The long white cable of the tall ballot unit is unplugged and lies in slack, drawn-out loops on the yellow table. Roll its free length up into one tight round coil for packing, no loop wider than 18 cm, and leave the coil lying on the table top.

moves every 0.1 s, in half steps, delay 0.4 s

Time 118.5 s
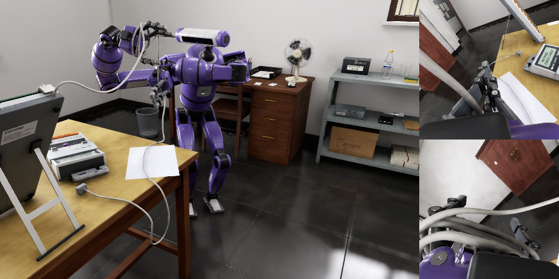C524 R459531539589508456473588461106e375584621 L444587553492534406402516515000e533570610

R497498503500498500500
hold
hold
R501502499
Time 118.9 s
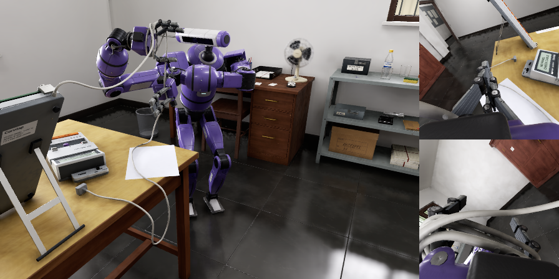C524 R470529544596501472487591461106e381587615 L445591542477531408404511527000e542576610

hold
hold
hold
hold
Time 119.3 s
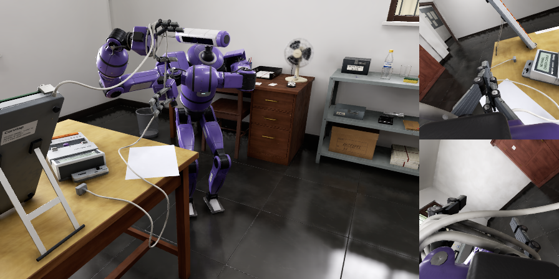C524 R470529544596501473488591461106e381587614 L445591542477530407404511527000e543576610

hold
hold
hold
hold
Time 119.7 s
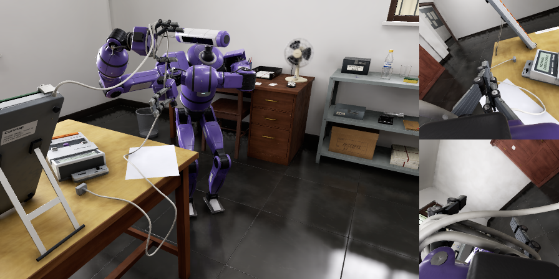C524 R470529544596501473488591461107e381587614 L445591542477530407404511527000e543576610

hold
hold
hold
hold
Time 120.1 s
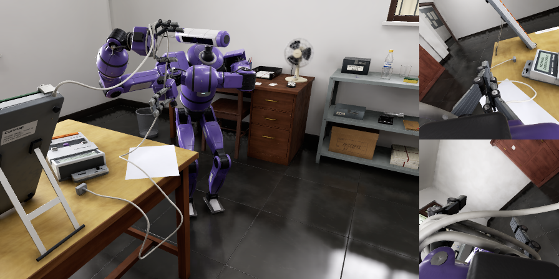C524 R470529544596501473488591461107e381587614 L445591542477530407404511527000e543576610

hold
hold
hold
hold
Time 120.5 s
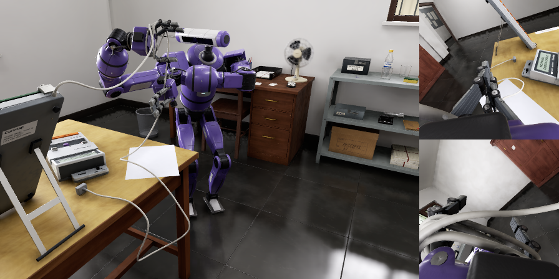C524 R470529544596501473488591461107e381587614 L445591542477530407404511527000e543576610

hold
hold
hold
hold
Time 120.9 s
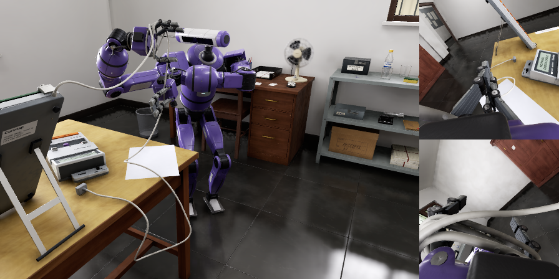C524 R470529544596501473488591461107e381587614 L445591542477530407404511527000e543576610

hold
hold
hold
hold
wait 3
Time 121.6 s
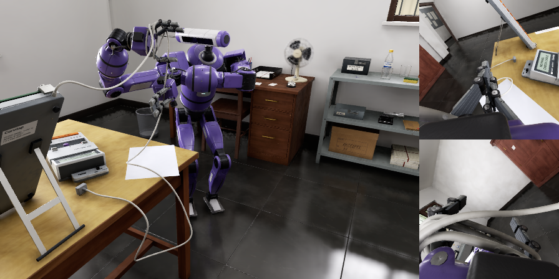C524 R470529544596501473488591461107e381587614 L445591542477530407404511527000e543576610

hold
hold
hold
hold
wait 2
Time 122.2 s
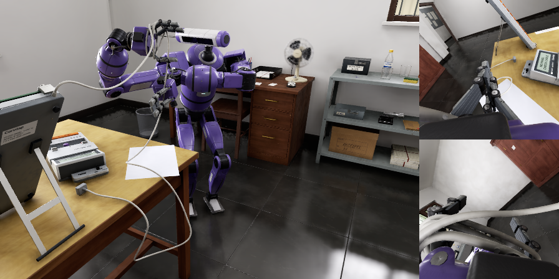C524 R470529544596501473488591461107e381587614 L445591542477530407404511527000e543576610

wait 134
R519504515504488499500 L505506472494510500500e520502501
R536510532507476496500 L509512444489518499500e533510501
R542518535509470498500 L517514432486520496500e535516501
R536526535511470501500 L517512432485518492500e531516502
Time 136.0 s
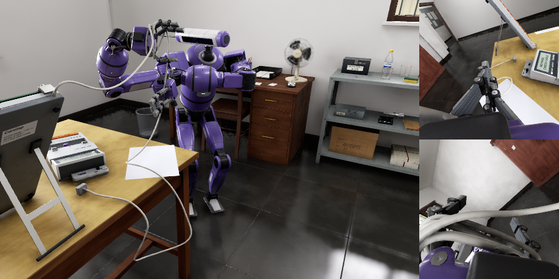C524 R470529544596501473488591461107e381587614 L445591542477530407404511527000e543576610

R526526538510472502500 L517506432482516489500e524510503
R519534539510472505500 L518504433478516487500e514510501
R513542536511474509500 L520502435475514484500e513508502
R507548532511474512500 L520502435476512481500e503508500
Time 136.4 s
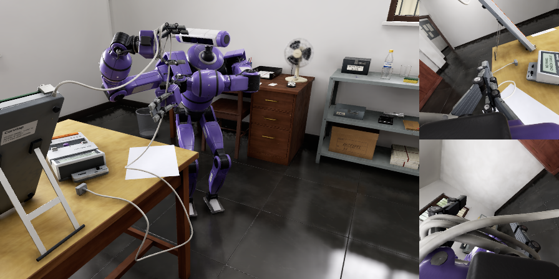C524 R477532551600500490496593464106e385590611 L447592531467523409409516537000e548578610

R498554534509476516500 L516498440474510480500e497508500
R491558532507478517500 L513492443474508480500
R481562530507480520500e507516496 L510486448476508479500
R474564528507482520500e504522502 L507484454474506477500
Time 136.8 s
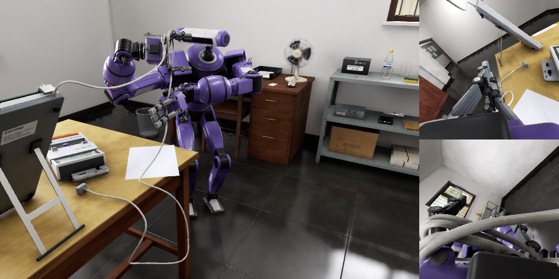C524 R480541559599505510499596471107e389594608 L451593516459513410415532543000e551580610

R469568525507484523500 L502482460474506477500
R462570523506486524500 L498478467477504477500
R455570524505490527500 L499474472479504479500
R447570525504496529500 L500472473479504479500
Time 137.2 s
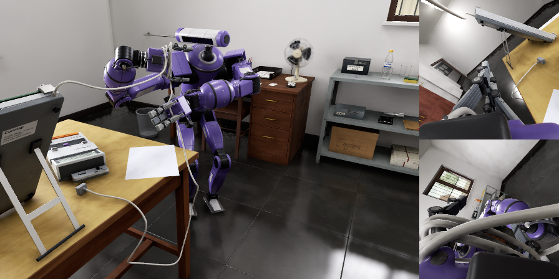C524 R477554565595516527491596475106e390597607 L453591504455503411425553539000e549581610

R442572522504500531500 L502468475483502481500
R437574519505504533500e450480549 L498464480486504481500
R433572511502508530500e449470551 L483462499486504481500
R430570508500510530500e451472554 L487460506485500484500
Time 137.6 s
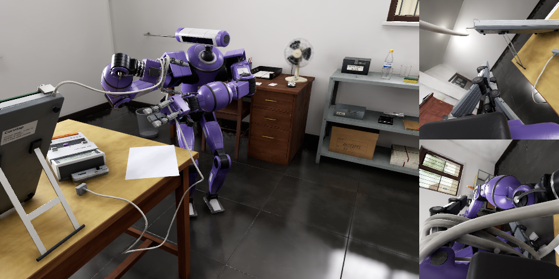C524 R469569569587531537477594474104e388598609 L451586500453493412438573527000e543582610

R427568505500512530500 L485458513484498485500
R428566500497514530500 L484458522484496488500e494464500
R427562495495516528500 L482458532484494490500
R428556494493516525500 L479458540482492489500
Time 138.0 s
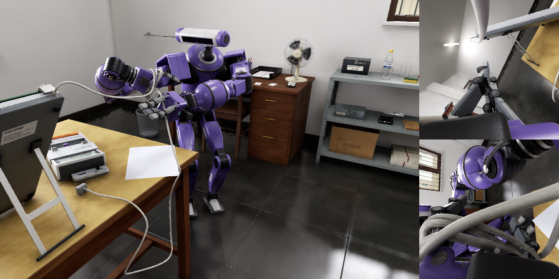C524 R455584572579550537458587474104e380595617 L448579498453487413450586514000e539580610

R430550490490518525500e473492542 L481462548481488493500
R431544486489518523500e476494540 L487460552479486494500
R434536483487520522500e479496537 L491462556479484497500
R440532481486522520500e479494540 L494462559479482500500
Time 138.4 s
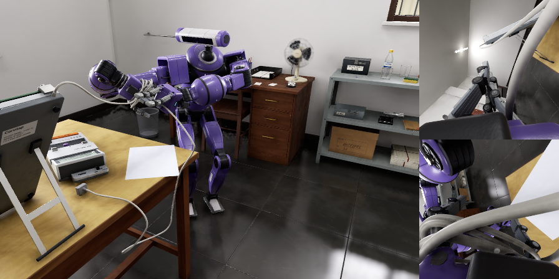C524 R439598572570566528439575475106e372592627 L445571504455479413459591499000e538574610

R446524478483524517500e482502537 L496466565480482502500
R451516474484524515500e487510530 L500466569479482503500
R455508470482524510500 L506472570480480504500
R459500469481524509500 L508476570483480505500
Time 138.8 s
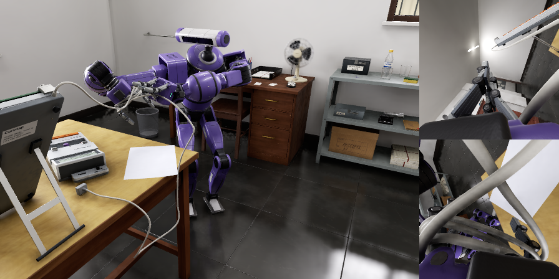C524 R424607569561578512424562479106e367591635 L442563515465467413464591480000e537570610

R465492467480524504500 L514478570484480506500e486494502
R474484464480524502500 L518480572484480509500
R483476462480524499500 L520482571485480510500
R490468461478524496500 L524486567487480512500
